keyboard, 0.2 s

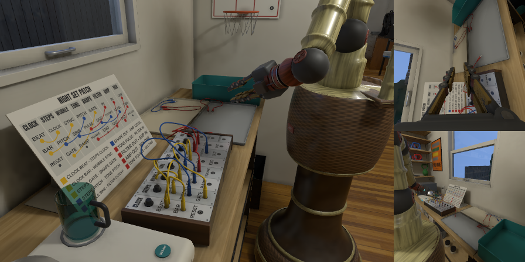R 126 248 833, -50 45 74, 54 83 -14, 24. Base. Camera 1318, 0 42 91, 100 0 0

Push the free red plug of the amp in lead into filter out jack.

> a6 f7 w17 k11 e15 j8
